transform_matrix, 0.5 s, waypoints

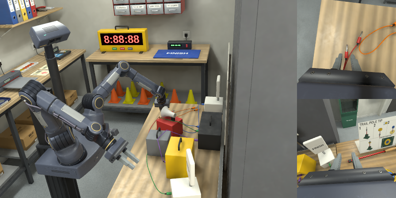R 505 -359 1151, 81 -14 -57, -17 -98 0, 32. L 419 621 860, -1 41 -91, 100 1 0, 27. Base. Camera 873 -1304 1957, -25 86 -45, 97 24 -8
right matrix: 0.563 -0.173 0.808 0.505 -0.101 -0.985 -0.140 -0.359 0.820 -0.002 -0.572 1.151; gripper: 0.032
left matrix: -0.006 1.000 -0.006 0.419 0.914 0.008 0.406 0.621 0.406 -0.003 -0.914 0.860; gripper: 0.027
base: 0.000 0.000 0.000

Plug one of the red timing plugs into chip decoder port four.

right matrix: 0.565 -0.172 0.807 0.505 -0.097 -0.985 -0.142 -0.359 0.819 0.003 -0.574 1.151
left matrix: 0.013 1.000 -0.005 0.419 0.908 -0.010 0.419 0.663 0.419 -0.010 -0.908 0.818
base: 0.000 -0.001 0.000
